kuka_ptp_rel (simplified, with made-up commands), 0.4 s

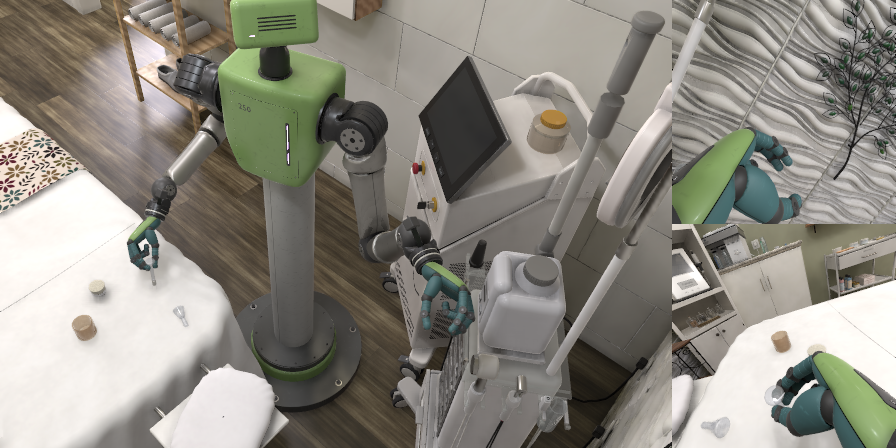R joints -41 11 11 120 47 -22 31, 348 -260 795, 51 63 -59, 78 -62 1, 5, tips 15 37 125, 24 56 126, 6 57 125, -10 40 66, -21 39 60. L joints 4 12 45 135 3 -61 73, 430 559 1151, 95 13 -27, 6 -97 -24, 36, tips 15 -20 124, 24 -70 126, 6 -72 125, -10 -40 66, -21 -39 60. Camera 1103 603 2124, -63 -26 -74, -41 91 4

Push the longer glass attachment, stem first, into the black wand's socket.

R: PTP_REL {A1 -1.12, A2 2.04, A3 0.91, A4 6.07, A5 -5.52, A6 -3.91, A7 8.35}
R: GRIP(0.0)
R: SET_thumb({thumb_x 1.7, thumb_y 0.9, thumb_z 0.1})
R: SET_index({index_x -0.1, index_y -1.3, index_z -0.2})
R: SET_middle({middle_x 0.2, middle_y -2.3, middle_z -1.1})
R: SET_ring({ring_x 0.1, ring_y -0.1, ring_z -3.5})
R: SET_little({little_x 1.4, little_y 0.1, little_z -4.4})
L: PTP_REL {A1 -10.25, A2 0.23, A3 -12.02, A4 2.82, A5 -3.62, A6 4.78, A7 11.91}
L: GRIP(27.4)
L: SET_thumb({thumb_x 0.0, thumb_y -2.7, thumb_z -0.9})
L: SET_index({index_x 0.0, index_y 4.6, index_z -1.0})
L: SET_middle({middle_x -0.1, middle_y 2.2, middle_z -1.0})
L: SET_ring({ring_x 0.0, ring_y 0.0, ring_z -1.9})
L: SET_little({little_x -0.2, little_y 0.1, little_z -1.0})
